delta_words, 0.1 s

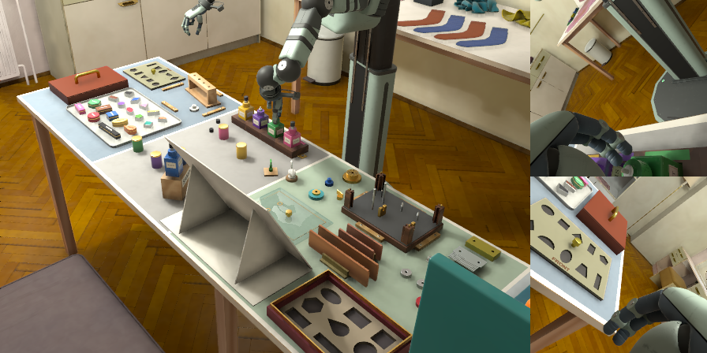R -302 826 2328, -9 100 -2, -93 -9 -34, 24, tips 12 21 105, 20 57 106, 5 58 106, -8 34 55. L 37 853 1619, 0 100 0, -13 0 -99, 33, tips 12 -16 104, 20 -61 105, 5 -62 105, -8 -35 49. Base. Camera 942, 0 56 83, 100 0 0

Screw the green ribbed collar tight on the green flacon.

R right 0 open 1t500500500m500500500r500500500 L right 1 down 1 ccw 24 open 3t500501500i500497500m500498500r500500505 B500500500
